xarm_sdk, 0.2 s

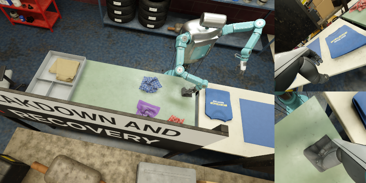R 446 -258 56, -27 -83 -49, 15 47 -87, 4, tips 17 40 123, 20 59 125, 5 59 124. L 462 279 223, 0 0 -100, -98 19 0, 44, tips 15 -18 124, 21 -76 125, 4 -76 126. Base. Camera 1024 -1097 1585, -42 19 -89, 32 95 5
right.set_servo_cartesian([446.3, -257.5, 56.3, -119.4, 0.0, 162.0])
right.set_gripper_position(32)
right.move_thumb(16.8, 40.4, 123.3)
right.move_index(19.9, 58.5, 124.8)
right.move_middle(4.6, 59.4, 124.0)
left.set_servo_cartesian([462.3, 278.9, 222.8, 180.0, -0.2, -101.2])
left.set_gripper_position(386)
left.move_thumb(14.9, -17.6, 124.3)
left.move_index(21.5, -76.0, 125.4)
left.move_middle(4.0, -76.4, 125.5)
base.move(0.0, 0.0, 0.0)

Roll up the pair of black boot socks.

right.set_servo_cartesian([447.6, -251.0, 51.4, -114.8, -0.1, 163.0])
right.set_gripper_position(0)
right.move_thumb(17.5, 59.0, 115.5)
right.move_index(19.8, 43.9, 118.9)
right.move_middle(4.7, 54.8, 122.1)
left.set_servo_cartesian([462.2, 278.9, 222.8, 180.0, -0.2, -101.2])
left.set_gripper_position(388)
left.move_thumb(15.0, -17.3, 124.3)
left.move_index(21.4, -75.2, 125.3)
left.move_middle(4.1, -76.0, 125.5)
base.move(0.1, 0.1, 0.0)
